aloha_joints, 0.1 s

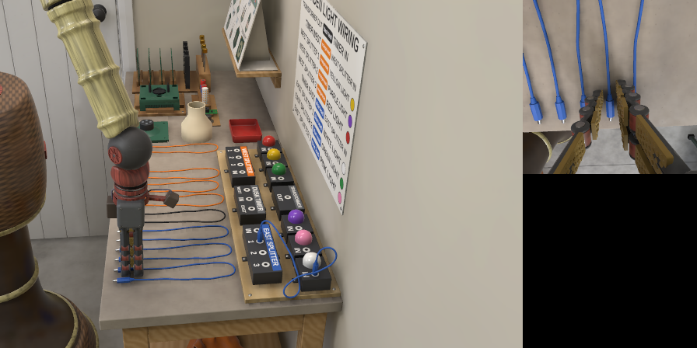R joints 57 39 30 81 -4 31 138, 347 -514 21, -5 0 -100, -20 -98 1, 19. Torso joints 293. Base. Camera 234 -1509 831, 32 80 -51, 94 -34 5
[1.001, 0.687, 0.521, 1.412, -0.075, 0.547, 2.403, 0.14, 0.293, 0.000, 0.000, 0.000]

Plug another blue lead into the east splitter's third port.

[1.001, 0.691, 0.521, 1.410, -0.076, 0.547, 2.402, 0.06, 0.293, 0.000, 0.000, 0.000]
